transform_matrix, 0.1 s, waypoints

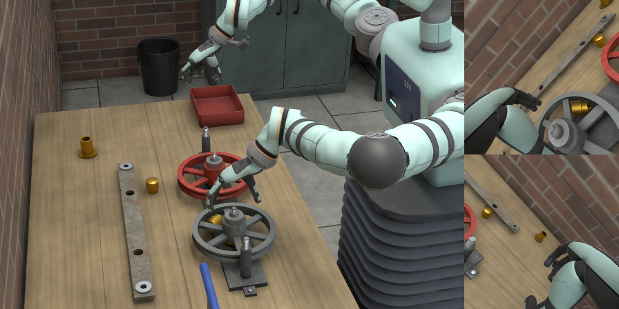R 505 -340 175, 0 0 -100, 100 0 0, 33, tips 13 8 92, 13 71 92, 5 36 62. L 514 110 116, 0 0 -100, -100 -2 0, 81, tips 13 11 103, 18 -89 104, 3 -89 105. Base. Camera 760 1247 970, -18 -83 -53, -98 21 0
right matrix: -0.003 1.000 -0.003 0.505 1.000 0.003 0.001 -0.340 0.001 -0.003 -1.000 0.175; gripper: 0.033; thumb: 0.013 0.008 0.092; index: 0.013 0.071 0.092; middle: 0.005 0.036 0.062
left matrix: 0.015 -1.000 -0.004 0.514 -1.000 -0.015 -0.002 0.110 0.002 0.004 -1.000 0.116; gripper: 0.081; thumb: 0.013 0.011 0.103; index: 0.018 -0.089 0.104; middle: 0.003 -0.089 0.105
base: 0.000 0.000 0.000

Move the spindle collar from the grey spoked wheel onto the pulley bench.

right matrix: -0.002 1.000 0.000 0.504 1.000 0.002 0.000 -0.340 0.000 0.000 -1.000 0.176; gripper: 0.034; thumb: 0.012 0.008 0.091; index: 0.012 0.071 0.093
left matrix: 0.024 -1.000 0.007 0.514 -1.000 -0.024 0.000 0.110 0.000 -0.007 -1.000 0.114; thumb: 0.013 0.005 0.104; index: 0.018 -0.087 0.105; middle: 0.004 -0.087 0.105
base: 0.000 0.001 0.000
